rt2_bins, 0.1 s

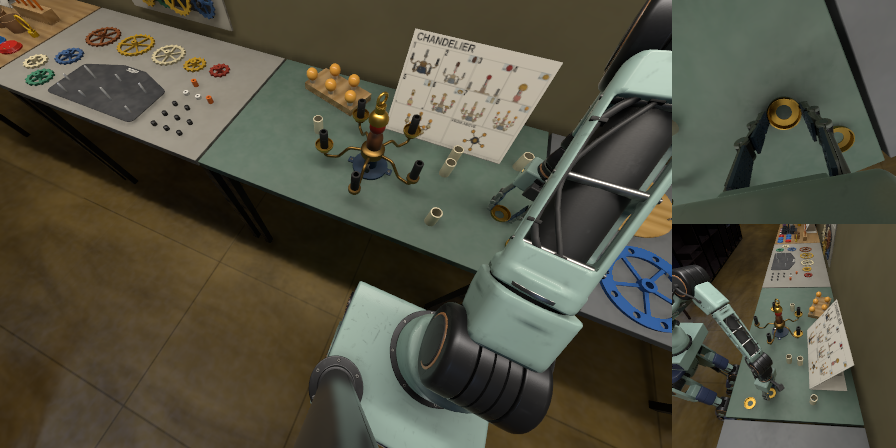R 521 -152 27, 0 0 -100, -28 -96 0, 57. Base. Camera -24 161 683, 40 18 -90, 42 -91 0

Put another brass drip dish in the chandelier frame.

0 128 128 136 128 128 131 161 128 128 128
